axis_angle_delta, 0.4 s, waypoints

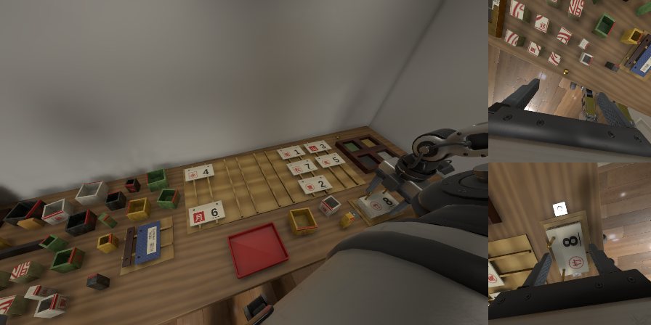R 144 -538 43, 0 0 -100, -97 22 0, 71. L 300 312 154, 0 0 -100, 0 -100 0, 110. Base. Head -31 45. Camera 110 -42 486, 60 -36 -71, -52 -86 0

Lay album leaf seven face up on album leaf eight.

right position: 0.0 0.0 1.2; rotation: -0.70 -0.70 0.15 0.1; gripper: 7.1
base: 0.0 0.0 0.0
